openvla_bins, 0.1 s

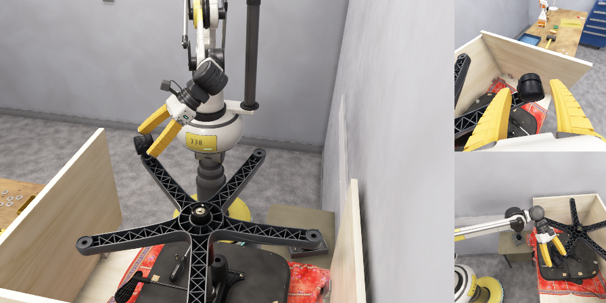R -230 -23 1137, -71 67 21, -39 -62 68, 83. Camera 1889, 0 -82 -57

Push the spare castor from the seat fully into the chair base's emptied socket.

136 118 123 128 128 128 189
